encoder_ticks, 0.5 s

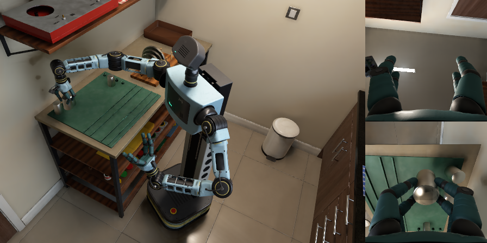R joints 83 56 -76 53 -98 94 -124, 551 -494 1017, 0 0 -100, 51 -86 0, 30, tips 19 -23 131, 19 23 131, -19 22 131, -19 -22 130. L joints 16 51 -49 112 37 69 -71, 411 133 1190, 23 -45 86, 90 43 -2, 112, tips 19 66 131, 19 -66 131, -19 -66 131, -19 66 131. Torso joints 748. Base. Camera 734 817 2128, -44 -54 -72, -83 55 10
2993,2681,1182,2649,931,3114,635,30,19,-23,131,19,23,131,-19,22,131,-19,-22,130,2227,2631,1496,3319,2465,2829,1236,112,19,66,131,19,-66,131,-19,-66,131,-19,66,131,748,0,0,2048

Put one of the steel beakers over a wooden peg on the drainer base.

2993,2687,1183,2658,932,3117,637,15,18,-13,128,19,8,126,-19,6,126,-19,-9,125,2226,2632,1496,3323,2464,2828,1233,112,19,66,131,19,-66,131,-19,-66,131,-19,66,131,748,-3,-1,2042
